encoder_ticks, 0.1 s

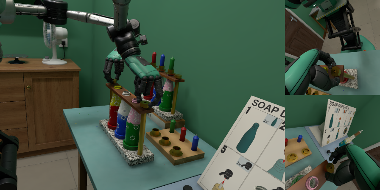R joints 117 25 -120 102 80 -93 135, 496 -133 215, 0 -1 -100, 47 -88 1, 32, tips 16 23 124, 24 70 125, 6 69 125, -10 42 57, -22 41 51. L joints 98 30 -101 66 130 -97 -112, 489 138 214, 1 2 -100, 84 54 2, 31, tips 15 -23 124, 23 -69 125, 6 -69 126, -10 -43 56, -22 -42 51. Torso joints 294. Base. Camera 184 -679 435, 46 83 -31, 89 -45 9
3379,2330,683,3208,2953,989,3585,32,16,23,124,24,70,125,6,69,125,-10,42,57,-22,41,51,3166,2390,896,2799,3527,943,775,31,15,-23,124,23,-69,125,6,-69,126,-10,-43,56,-22,-42,51,294,0,0,2048

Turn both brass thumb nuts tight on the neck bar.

3424,2433,652,3335,2825,1146,3355,40,15,18,124,24,73,125,6,73,125,-10,42,60,-21,39,56,3182,2509,889,2933,3555,1141,1040,40,15,-19,124,23,-75,125,6,-75,125,-10,-41,62,-22,-41,54,292,0,0,2048
